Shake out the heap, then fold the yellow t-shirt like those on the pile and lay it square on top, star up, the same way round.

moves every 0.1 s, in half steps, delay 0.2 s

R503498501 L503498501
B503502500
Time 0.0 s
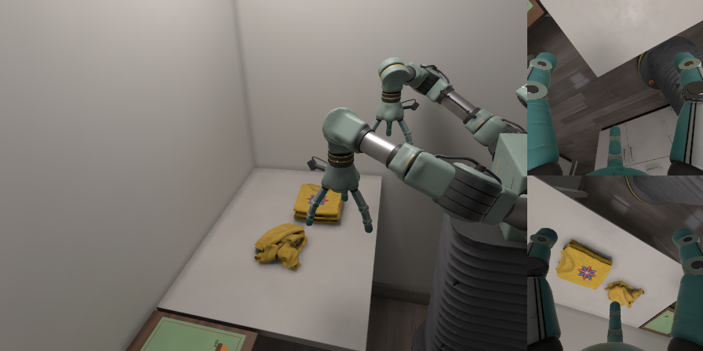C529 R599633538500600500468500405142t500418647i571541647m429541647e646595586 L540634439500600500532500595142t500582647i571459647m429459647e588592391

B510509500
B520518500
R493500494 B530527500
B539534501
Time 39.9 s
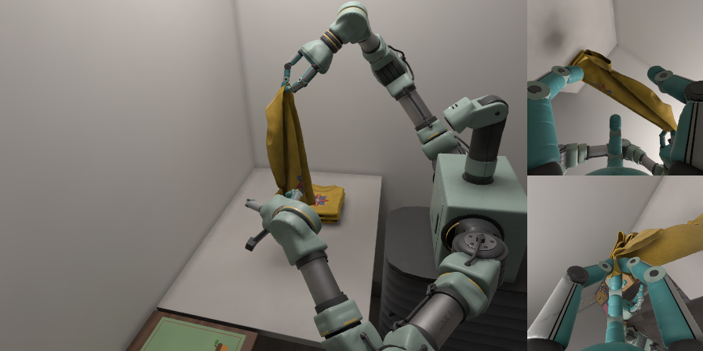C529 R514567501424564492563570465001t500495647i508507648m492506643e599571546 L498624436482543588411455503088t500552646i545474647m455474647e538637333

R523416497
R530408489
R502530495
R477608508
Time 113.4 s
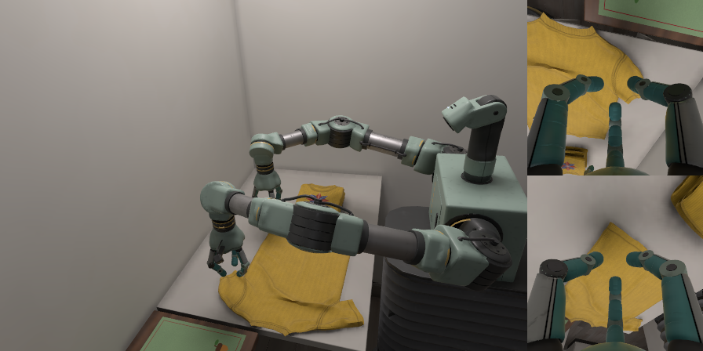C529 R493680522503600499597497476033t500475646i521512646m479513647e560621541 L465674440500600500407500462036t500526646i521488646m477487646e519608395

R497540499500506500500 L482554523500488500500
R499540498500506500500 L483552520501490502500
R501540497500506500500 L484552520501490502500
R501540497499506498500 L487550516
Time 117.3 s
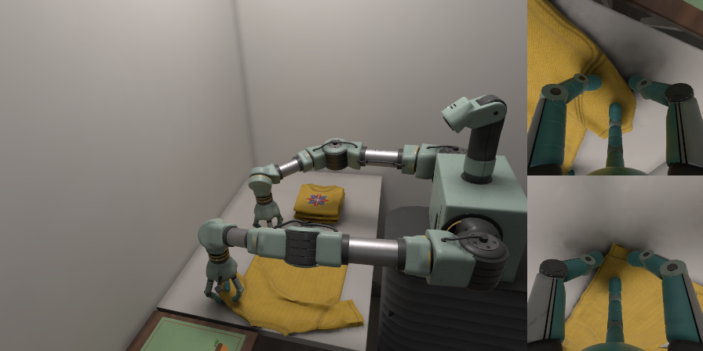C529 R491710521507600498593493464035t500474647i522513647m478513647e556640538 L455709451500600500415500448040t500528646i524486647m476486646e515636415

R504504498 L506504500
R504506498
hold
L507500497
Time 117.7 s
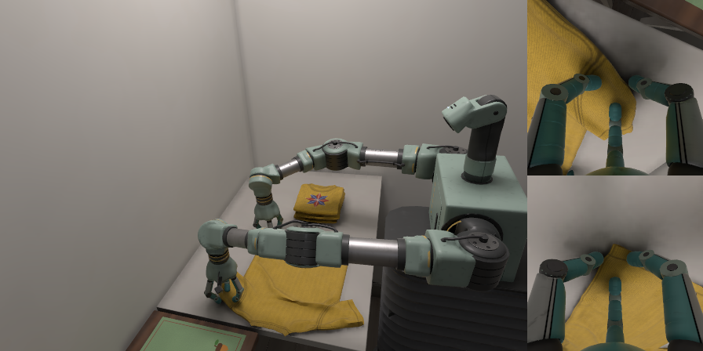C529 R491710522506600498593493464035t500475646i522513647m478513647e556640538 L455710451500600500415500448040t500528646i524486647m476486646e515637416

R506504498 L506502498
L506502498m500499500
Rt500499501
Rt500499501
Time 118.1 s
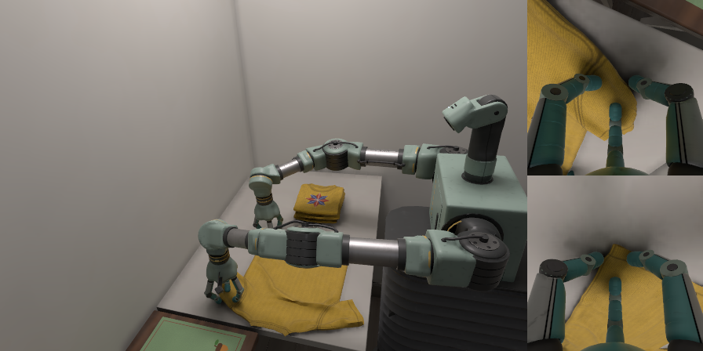C529 R491710522506600498593494463034t500475646i522513646m478513647e556640538 L455710451500600500415500448039t500528646i524486646m476487646e515637416

Lm499499501
Li501500501
hold
Rt500505500i496498500m504497500 Lt500495500i496502500m504502500
hold
Rt500505500i496498500m505497500 Lt500495500i496502500m504502500
Rt500505500i496498500m505498500 Lt500495500i496502500m504502500
Rt500505500i496498500m504498500 Lt500495500
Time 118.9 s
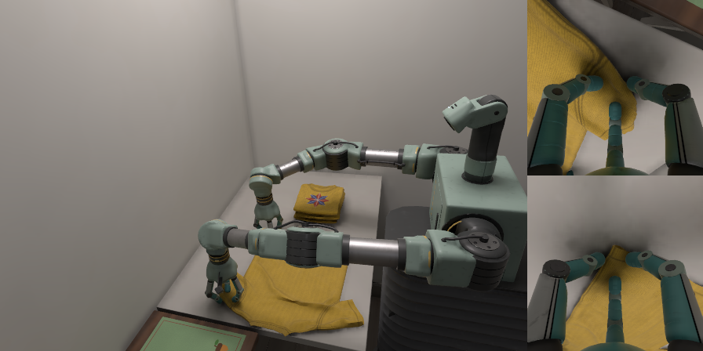C529 R491710521506600498593494463029t500478646i520511647m480511647e556640538 L455710451500600500415500448034t500524646i522488646m479488646e516637416

R504504500t500505500i496498500m504498500 L506502498t500495500i497502500m504502500
Rt500505500i496498500m504498500 Lt500495500i497502500
Rt500504500i496498500m504498500 Lt500495500i497502500m503502500
Rt500505500i496498500m504498500 Lt500495500i497502501m503502501
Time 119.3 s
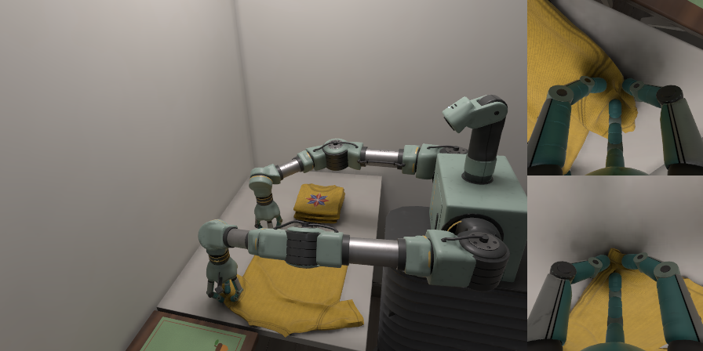C529 R491710521506600498593494464018t500484646i515509646m485509646e556640538 L455710451500600500415500448024t500518646i518490646m483490646e516637416

Rt500505500i496497500m504498500 Lt500495500i497501501m503502501
Rt500505500m504498500 Lt500495500i497502501m503502501
R504506500t500505500i496497500m504498500 Lt500495500i496502500m504502500
Rt500506500i496497500m504497500 L506504498t500495500i496502500m505503500
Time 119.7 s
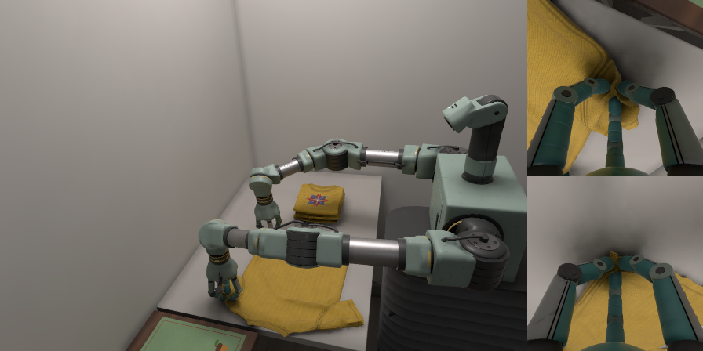C529 R491710521506600498593494464007t500490647i511507646m489506646e556640537 L455710451500600500415500448014t500512647i514492646m486492646e516637416

R504506500t500506499i496497500m502498500 Lt500494500i495502500m505503500
R504506500t500508496i492495496m508494496 Lt500494500i495503500m505503500
R504506500t500520488i477486484m523486484 Lt500492499i494503499m501500499
R504504498t500530479i467480470m534480470 L506504498t500490495i490505495m510506495
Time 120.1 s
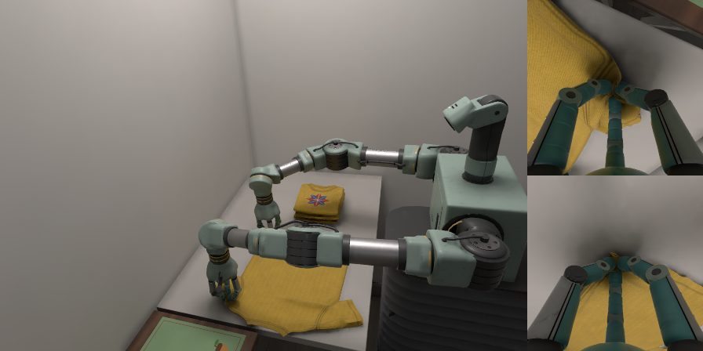C529 R491710521506600498593494464004t500492648i509506648m491506648e556640538 L455710451500600500415500448008t500509648i512494647m489494647e516637416

R504504498t500533476i464478465m537478465 Lt500478487i476514483m525515483
Rt500532476 L506504498t500469477i465521469m536522469
Lt500467474i463522465m538523464
Lt500467475m537523465
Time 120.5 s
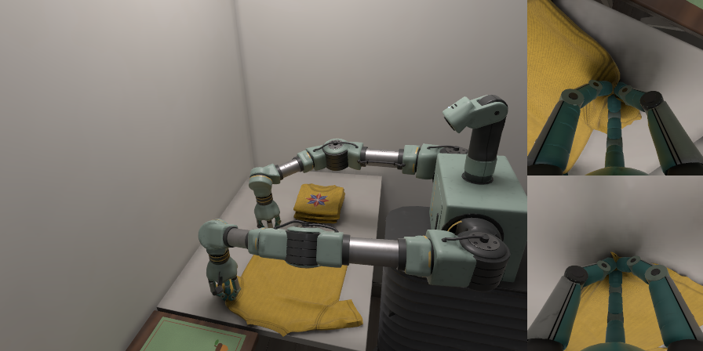C529 R491710521506600498593494463002t500493648i508506647m492506647e556640537 L455710451500600500415500448003t500506648i509494647m491493647e515637416

Li464522466
hold
L506504498
hold
Ri464479466
hold
hold
R504506500
hold
R504504500 L506506498
hold
L506504498
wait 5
R506496498501500502500 L507490497501506502500
R507488497502500506500 L512476497502514504500
R512480497503500507500 L517462495500518506500
R514474496502500510500 L521454493501522508500
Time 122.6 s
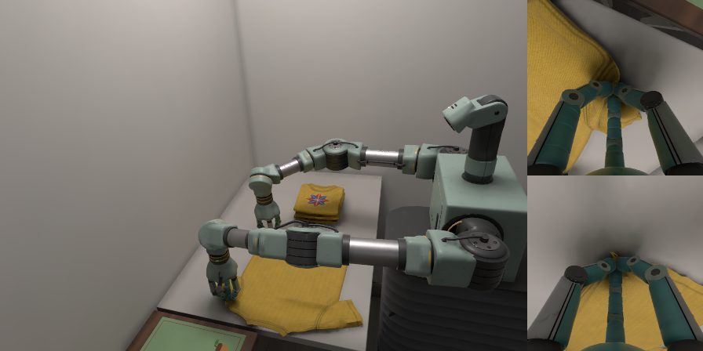C529 R491710521506600498593494464001t500493647i508505647m492505647e556640538 L455710451500600500414500448003t500506648i509494647m491493647e515637415

R517470495502498510500m536479466 L526452489501526508500
R518472492503500512500 L528456488501532508500
R520476491503500512500 L531460487500536506500
R520478491503500512500 L536464487500538506500
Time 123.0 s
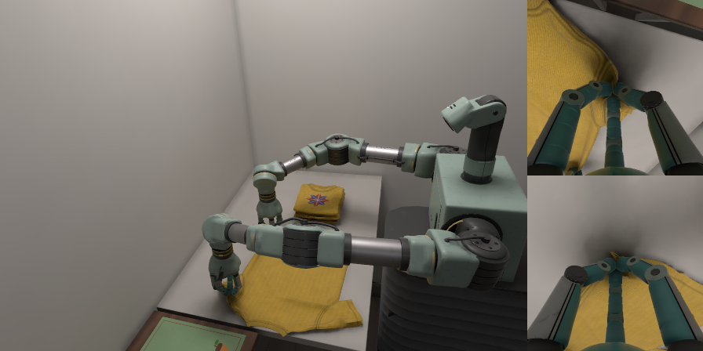C529 R492706521501600500593499464001t500493647i508505647m492505647e559637543 L458703450495600501409496459002t500506648i509493647m492493647e514628406

R523480492505500511500 L539468485500540506500
R525482492505500511500 L541474483499540507500
R527486491505500511500 L539478484499540507500
R525488492502500510500 L539482484497540508500
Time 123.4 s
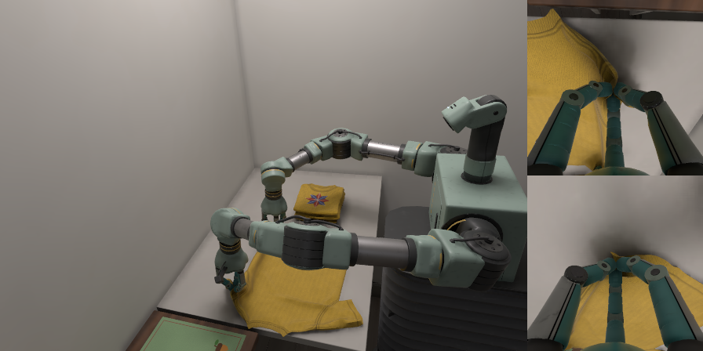C529 R495703520494600502593506464001t500493647i508505647m492505647e562634549 L463697448492600503402492480002t500506648i508493647m492493647e515620397

R525490492502500510500 L538484486497538508500
R523490492502500510500 L537486484496536506500
R522492491502500510500 L536490487498532505500
R520494491503500507500 L531492487498528505500
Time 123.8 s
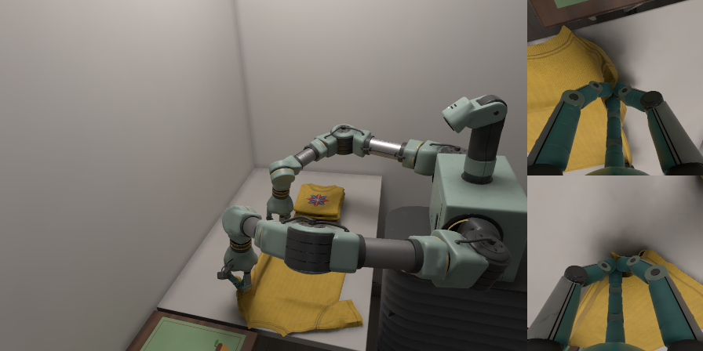C529 R499701519488599504592512464001t500493647i508505647m492505647e566633554 L468695446488599504401488501002t500506648i508493647m492493647e517615388

R515496494502500506500 L523496492499520503500
L511496495
hold
hold
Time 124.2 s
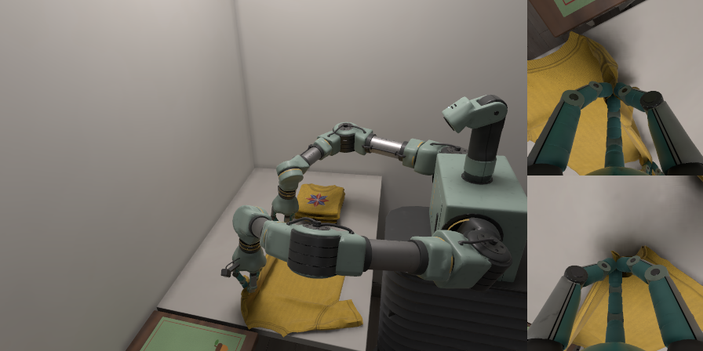C529 R502700517483598506592518464001t500493647i508505647m492505647e568633556 L474693444485599505404484522002t500506648i508493647m492493647e518613383

hold
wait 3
L500496500
hold
hold
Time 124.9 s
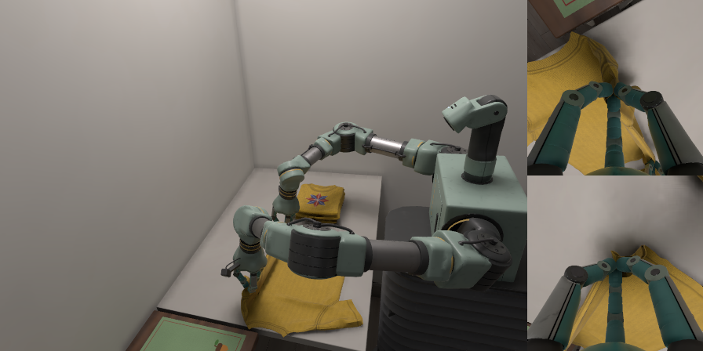C529 R502700517482598506592519464001t500493647i508505647m492505647e568633557 L474693444486599505404485523002t500506648i508493647m492493647e518613383

L503498501
hold
hold
hold
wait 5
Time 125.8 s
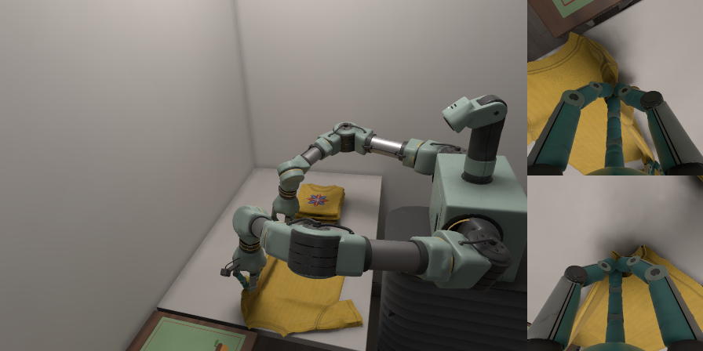C529 R502700517482598506592519464001t500493647i508505647m492506647e568633557 L474693444486599505404485523002t500506648i508493647m492493647e518613383

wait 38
R506498500502500504500 L509498496499510503500
R510498498502500506500 L517498493498518505500
R516498496503500507500 L524498490496526506500
R517496495502500510500 L528496490496530506500
R519496494502500510500 L530498489496532506500
R519496494503500512500 L532500489496534506500
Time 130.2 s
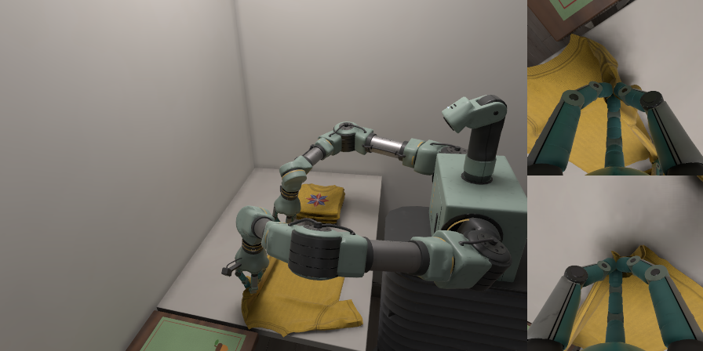C529 R503700517480598507591521465001t500493647i508505647m492506647e569633558 L476693443484599505406483531002t500506648i508493647m492493647e518612381

R519498494505500511500 L533502486496536506500
R521498493505500511500 L533502486494538507500
R520502491505500511500 L535506485495538509500
R523504492504500509500 L535510485495538509500
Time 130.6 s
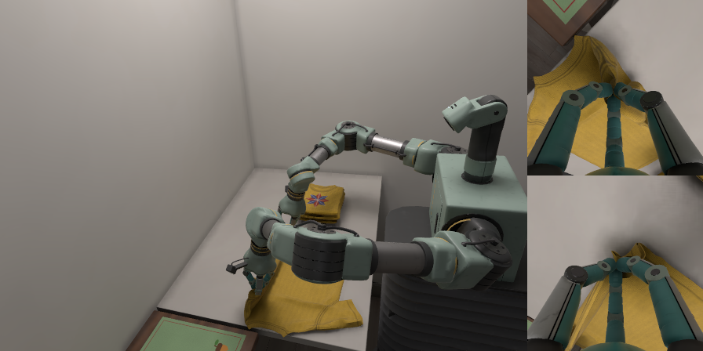C529 R506700516473596509589528465001t500493647i508505646m492506647e571633560 L481693441481598506415481549002t500506648i508493647m492493647e520611377

R523510492504500509500 L535516485495536509500
R521512493502500510500 L534522488493536509500
R519516494502500510500 L532526489493534509500e497522484
R517516495502500510500 L528530490494532507500
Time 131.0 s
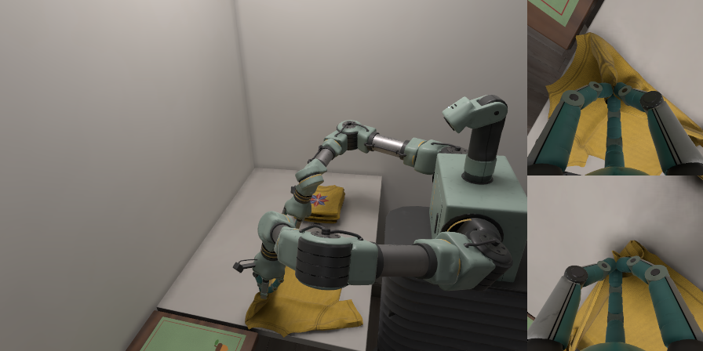C529 R509701515468594511588534466001t500493647i508505646m492505647e573633562 L486695439478597508430479568002t500506648i507492647m492493647e521610373

R516518496503500507500 L522532491495526504500
R511518495502500506500 L518536490494522502500
R510520498502502506500 L514536492494518502500
R508520499 L511534495496514502500
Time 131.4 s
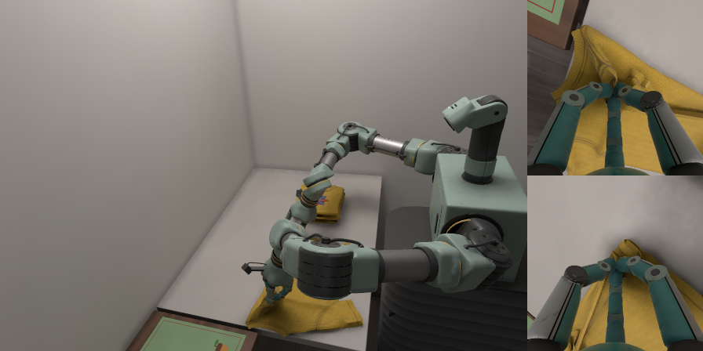C529 R512704514462592512585540466001t500493647i508505646m492505647e574636563 L491701437475596509445479581002t500506648i507492647m492494647e521613370

R506514500 L508524499498510501500
R504506500501500502500 L506512498
hold
hold
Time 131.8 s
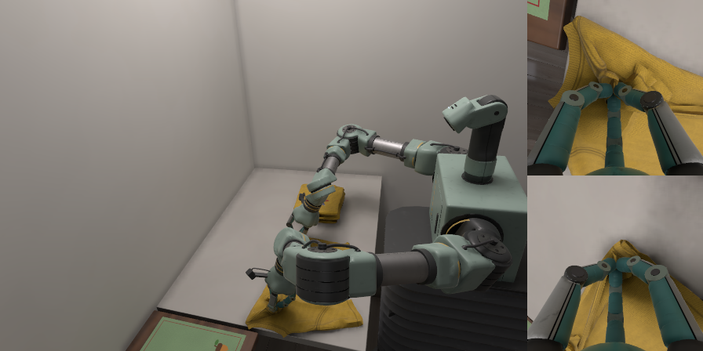C529 R513708513460591513584542466001t500493647i508505646m492505647e574638563 L493707437475596509453480586002t500506648i507492647m492494647e520616370

hold
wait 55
R498494501 L499492503
R494490500501500502500 L495486504
R491486499502500504500 L492482508
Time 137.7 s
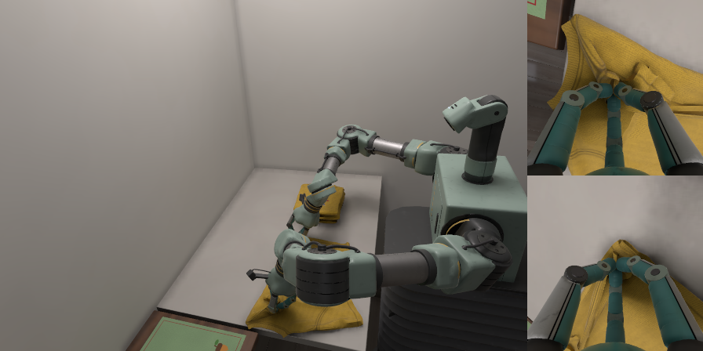C529 R513708513460590513584543466001t500493647i508505647m492505647e574638563 L493707436475596509454480586002t500506648i507492647m492494647e520617370

R489486500502500506500 L491482508497500499500
R489488500502500506500 L491484508
R487490501502500506500 L489486509
R488494503502500506500 L488492507
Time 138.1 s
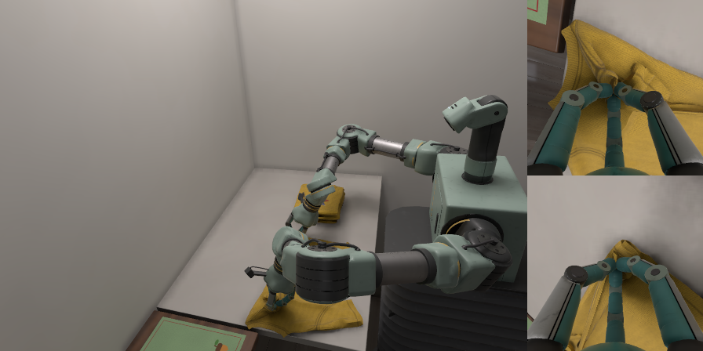C529 R511706513458590514583544467001t500493647i508505647m492505647e573638563 L492705437475597509453480586002t500506648i507492647m492493647e520616371

R488496503502500506500 L488498507
R491500504502500506500 L489504505
R491504504 L489508505
R493506503502500504500 L489512505
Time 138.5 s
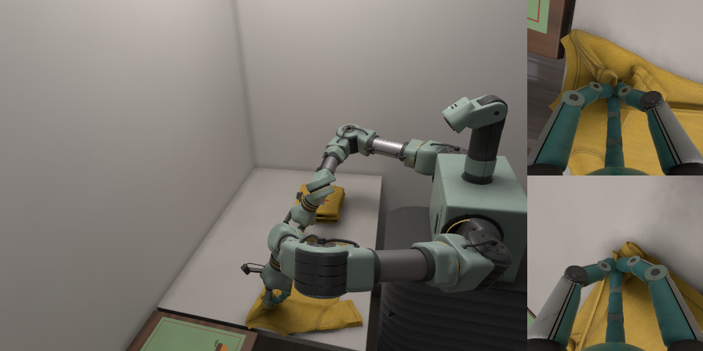C529 R509705514455588515582547467001t500493647i508505647m492505647e573637562 L489704439476597508453481586002t500506648i507492647m492493647e519615373

R493508503 L491512504
L494508502
R499502503499500503500
hold
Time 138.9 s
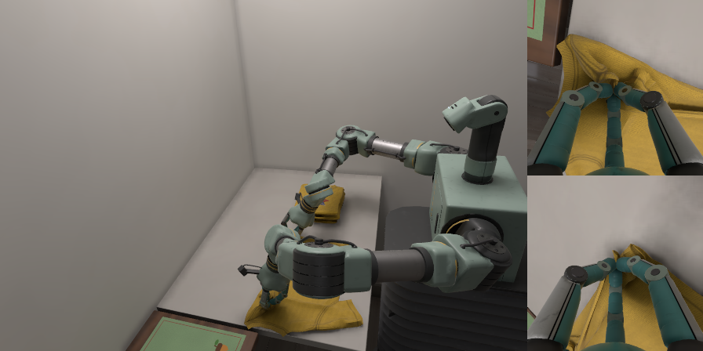C529 R507707514454587516581549468001t500493647i508505647m492505647e572638562 L487706440476597508453481586002t500506648i507492647m492493647e519617375

hold
hold
hold
hold
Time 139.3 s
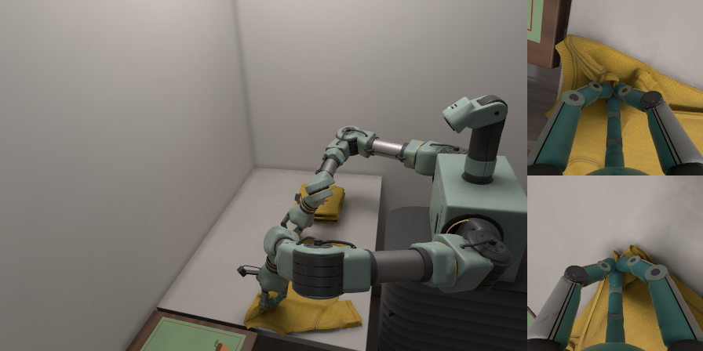C529 R507707514453587515581550468001t500493647i508505647m492505647e573639562 L487707440476597508453481586002t500506648i507492647m492493647e518617375

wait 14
R502496499501500497500t500531477i465479467m535479467 L502498499500498500500t500468475i467523467m535522466
R502496499500500496500t500521485i474485478m526484478 Lt500479484i476518479m526517478
R504494498499500492500t500500495i495496494m505496494 L503496501499498498500t500501495i497505494m504504494
R504494500497500493500t500485499i511506500m489506500 L503494501499498498500t500517498i513496499m488494499
R504492500496500491500t500483500i513508501m486508501 L503494501499498498500t500519499i516493500m485492500
R504494500496500491500t500484501i514509502m484509502 L504494498499498498500t500519500i517491502m484490502
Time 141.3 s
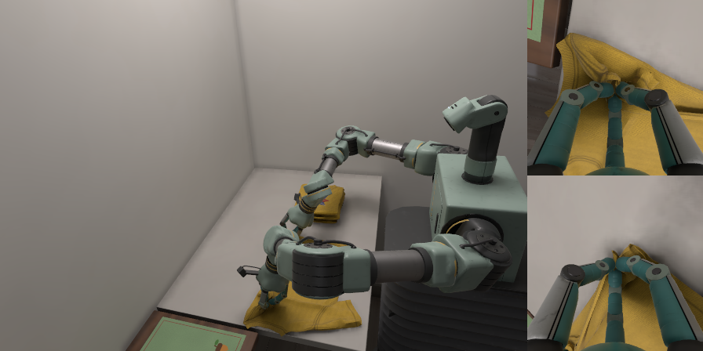C529 R507707514456588515582547468003t500490646i509504645m492505645e572639562 L487707440476597508452482586004t500510646i508494645m491495645e518617375

R504492498496500491500t500494501i507504501m493504501 L504494500498498496500t500507501i508496502m492495502
R504494498496500491500i502501500 L504492500t500500501i502499501m498499501
R504494498498500490500t500501500m501500500 L503492501499498498500t500496500i495503499m505503499
R504494500498500490500t500501500 L504494498501498497500t500490496i486508494m514508494
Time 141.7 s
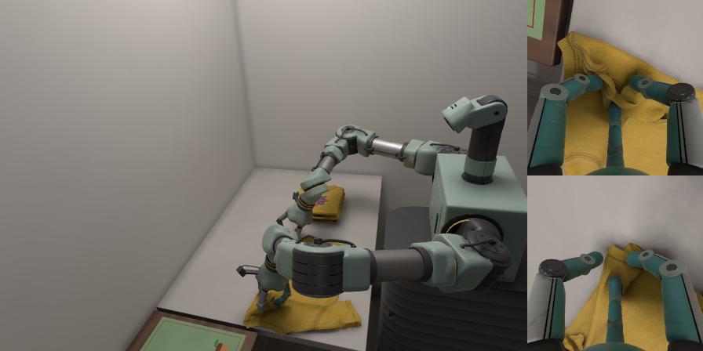C529 R507706514460591513585542467035t500474647i522512647m478513647e572638561 L487706440478597507451483585040t500528646i524486646m476486647e518617375

R504494498498500490500 L504494498501498497500t500486494i482510491m519511491
R504494500497500493500 L504496498501498497500t500492497i490505496m510506496
R504494498498500494500 L503496501499498498500t500508504i510494505m490494505
Lt500512505i515491507m485491507
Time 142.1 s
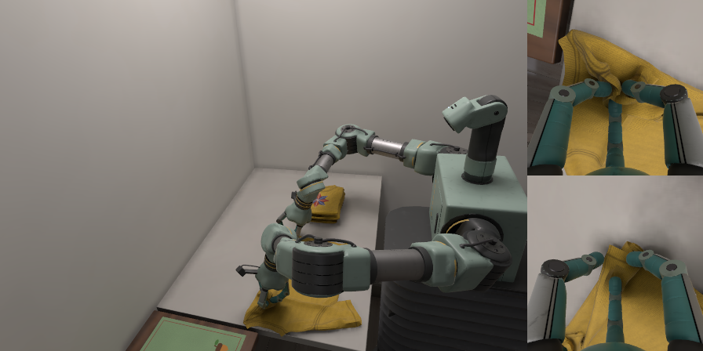C529 R508706514466593512587536466033t500475647i522512647m479513647e572637561 L487706440479598507449484585009t500516642i510495640m491495641e518617375

Lt500509503m487492505
Li505497501m495497501
Lt500499500
Lt500499500
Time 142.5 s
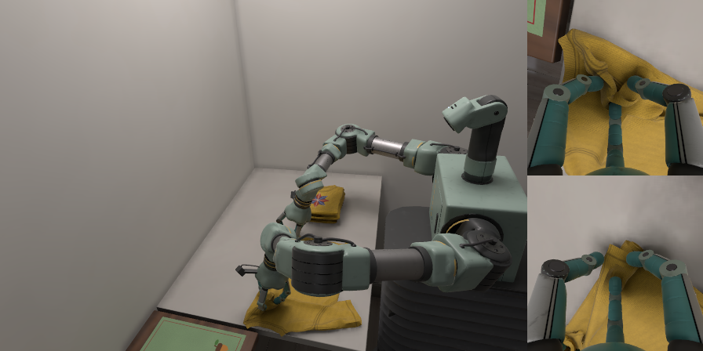C529 R508705514468594511588534466033t500476647i522512647m479513647e571636561 L487705440480598506449484584036t500526647i523487647m477487647e518617376

R502494499t500496500i503502500m497502500 L504494498t500504500i503498500m497498500
R508480499497500493500t500487500i510506500m489506500 L505478496500494496500t500513500i511494500m489494500
R514462498495502483500i510506500 L508460492500486489500t500515500i512493500m488493500
R519446499491502473500 L511446489497478484500
R521442498490500472500i504502500 L512440488499474481500i505497500m495497500
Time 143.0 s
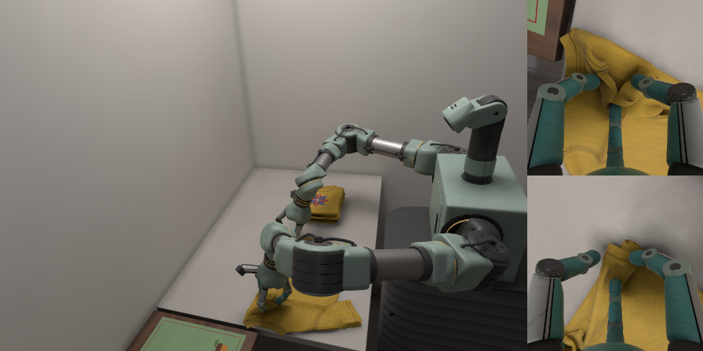C529 R509704514470595510588532465047t500467647i527515647m473516647e571636561 L487704440481598506447485584051t500534647i529483647m471484647e519616375

R521440498490498476500 L513440486498468486500
R522442500493496483500 L512440482500464489500
R521444504495496487500 L513442479499462492500
R523446508497496488500 L512442477499462492500
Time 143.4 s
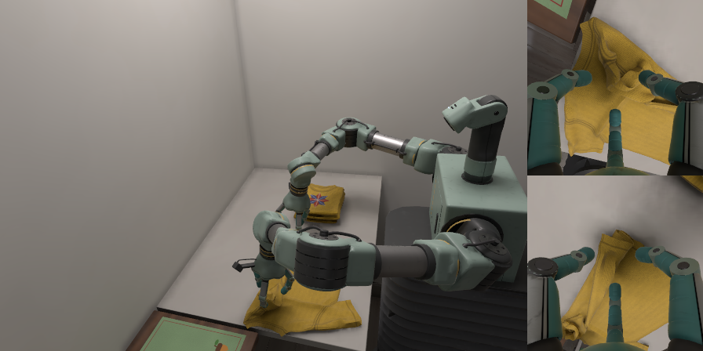C529 R512696513483598506592518464058t500463647i532518647m468519647e571629560 L489695438489599503435491576066t500541647i535480646m465480647e520611374

R522450510497496488500 L510444476499462492500
R522454510497498488500 L506446474499462492500
R521460513497498488500 L505452472499462492500
R519464514495498489500 L505458472500464494500e512480488
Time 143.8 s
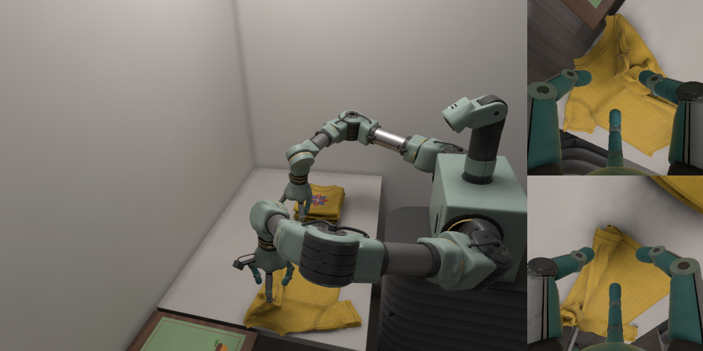C529 R516686515491600503594509466059t500463647i533519647m468519647e573623560 L491685433494600501418495557067t500541647i536479646m464480647e523606372

R516470517496496491500 L506464474500466494500e512482488
R513476516496496491500 L505470476500470496500
R509484511 L504480483
L502490490499490498500
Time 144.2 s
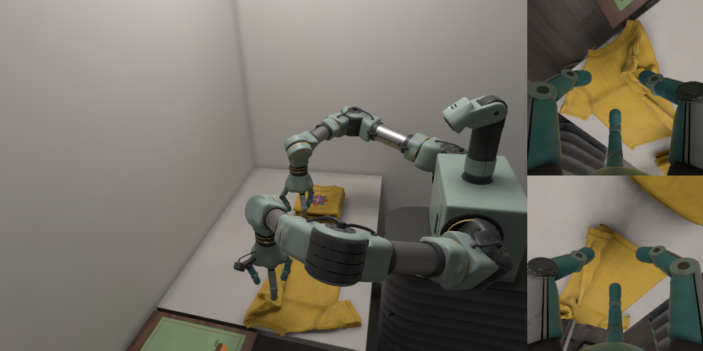C529 R519680517498600500595502468059t500463647i533519647m468519647e575620561 L492678428498600500407499538067t500541647i536479646m464480647e525603368

L501496497
hold
hold
hold
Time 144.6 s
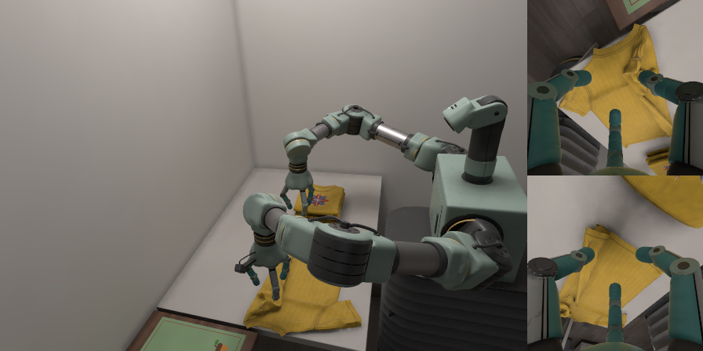C529 R519679518500600500595500468059t500463647i533519647m468519647e575618561 L492676427500600500405500531067t500541647i536479646m464480647e527602367

hold
R497506499499500498500t500509500i492496500m507496500 L499504509t500495500i496502500m505503500
R490516498500502496500t500512500i489494500m510494500 L497510519
R484524498500502494500t500513500i489494500m511494500 L495516528t500495500i496502500m505503500
R481528497500502494500t500504499i496497499m504497499 L492518532t500495500i496503500m505503500
R480530498498502494500t500513495i484491493m516491493 L491518534t500495500i496503500
